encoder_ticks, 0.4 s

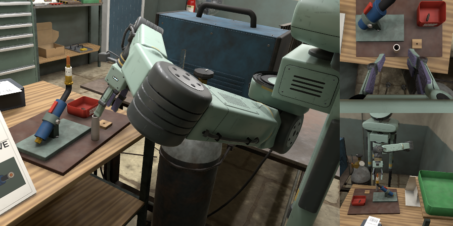R joints -80 108 72 130 88 80 -64, 660 75 130, 42 7 -91, 15 -99 -1, 56. Torso joints 612. Camera 126 675 502, 43 -80 -42, -84 -52 12
1139,3277,2873,3532,3046,2958,1317,56,612

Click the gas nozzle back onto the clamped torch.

1141,3273,2881,3534,3053,2952,1309,56,612
